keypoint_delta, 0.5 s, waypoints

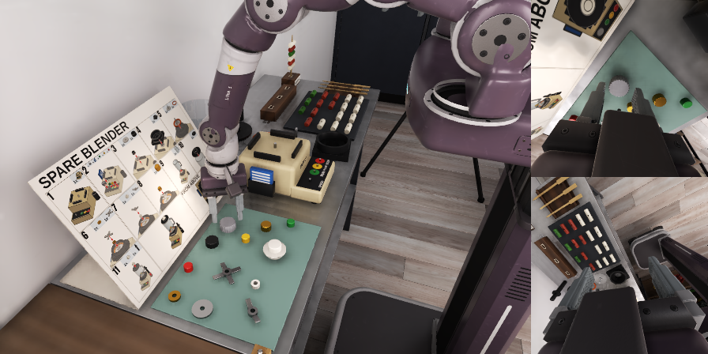R 398 262 1195, 0 100 1, 82 0 -58, 94. L -92 587 670, 1 100 0, 99 -1 16, 47. Base. Camera 632, 0 58 81, 100 1 0

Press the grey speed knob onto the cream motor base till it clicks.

R500500500 L500526500500500501500500501 B500500500
